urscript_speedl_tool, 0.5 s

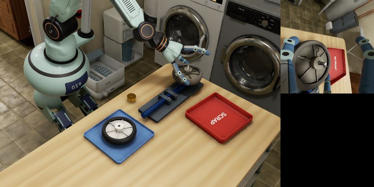R 237 739 1051, 82 56 -8, 19 -41 -89, 142, tips 0 -81 146, 71 41 146, -71 41 146. Camera 861, 2 65 76, 100 -3 0

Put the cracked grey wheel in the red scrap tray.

speedl(in_tool([0.000, 0.000, 0.000, 0.00, 0.00, 0.00]), a=5)
rq_move(20)
set_thumb([0.000, 0.024, 0.001])
set_index([-0.024, -0.014, 0.000])
set_middle([-0.016, 0.011, -0.004])
